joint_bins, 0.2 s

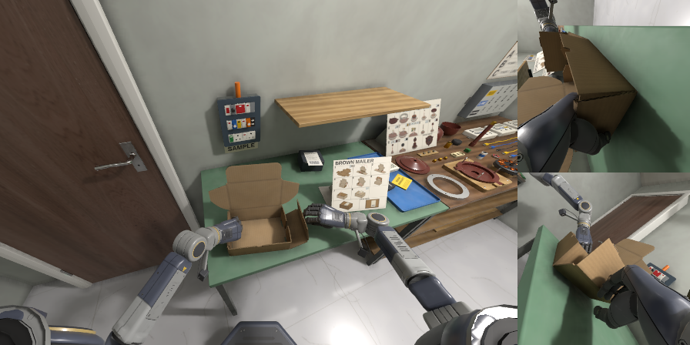R joints 67 43 -83 58 131 -76 -122, 492 -198 47, 36 62 -69, 0 74 67, 16, tips 15 31 125, 21 60 125, 4 65 125, -12 62 122, -27 65 109. L joints -90 -20 68 105 -150 48 103, 468 113 25, 66 18 -73, -15 98 11, 5, tips 12 -37 123, 21 -58 123, 4 -57 124, -13 -56 121, -28 -59 109. Torso joints 582. Base. Head 0 43. Camera 113 -3 669, 73 0 -68, 0 -100 0

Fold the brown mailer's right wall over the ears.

124 132 124 137 131 131 134 72 128 125 128 128 132 127 129 131 128 128 130 128 128 130 128 128 128 128 128 128 128 128 0 128 128 128 128 128 128 128 128 128 128 128 128 128 128 128 128 128 128 128 128 128
